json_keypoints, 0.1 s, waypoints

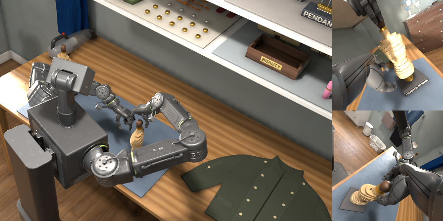R 408 16 319, 0 0 -100, -31 95 0, 53, tips 12 7 104, 20 71 105, 5 72 105, -9 34 54, -18 33 49. L 414 119 188, -9 -35 -93, -49 83 -26, 23, tips 12 -15 104, 13 -64 105, 5 -37 62, -9 -34 55, -18 -34 49. Base. Camera -421 -879 1596, 53 48 -70, 74 -66 11
{"right": {"points": [407.9, 16.1, 438.6, 419.2, -18.7, 318.7, 396.7, 50.3, 318.5], "thumb": [12.4, 6.6, 104.4], "index": [19.8, 71.5, 105.2], "middle": [5.1, 72.1, 105.4], "ring": [-8.6, 33.6, 54.4], "little": [-18.3, 32.9, 49.0]}, "left": {"points": [424.4, 161.2, 300.3, 403.4, 137.2, 182.7, 424.1, 101.6, 194.0], "thumb": [12.4, -14.9, 104.2], "index": [13.1, -63.7, 105.3], "middle": [4.8, -36.7, 62.0], "ring": [-8.7, -34.0, 55.0], "little": [-18.5, -33.7, 49.0]}, "base": [0.0, 0.0, 0.000]}

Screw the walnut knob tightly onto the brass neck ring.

{"right": {"points": [407.8, 16.4, 448.6, 421.5, -25.6, 328.7, 394.1, 57.9, 328.5], "thumb": [12.5, -2.9, 104.4], "index": [19.8, 81.7, 105.2], "middle": [5.1, 81.6, 105.4], "ring": [-8.7, 33.7, 55.2], "little": [-17.9, 32.8, 49.7]}, "left": {"points": [425.0, 161.1, 300.2, 403.3, 136.9, 182.7, 424.1, 101.3, 194.0], "thumb": [12.2, -15.0, 104.2], "middle": [5.8, -36.8, 61.7], "little": [-18.0, -33.8, 47.5]}, "base": [0.1, -0.8, -0.001]}
